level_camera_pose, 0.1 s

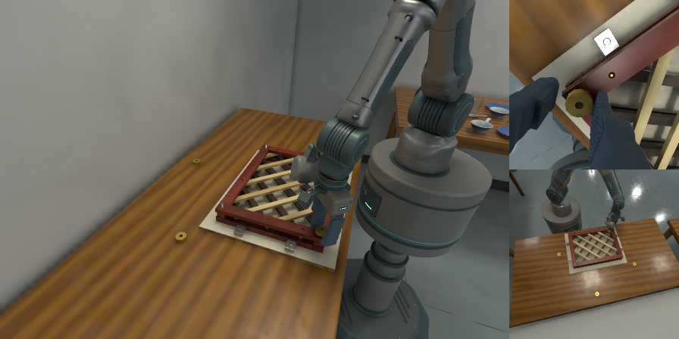R 165 501 499, -3 100 9, -29 -10 95, 41. Base. Camera 576, 1 56 83, 100 -2 0
R541625375497600509471490595041 B500500500

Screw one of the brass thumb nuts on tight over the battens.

R541625375497600509471491595041
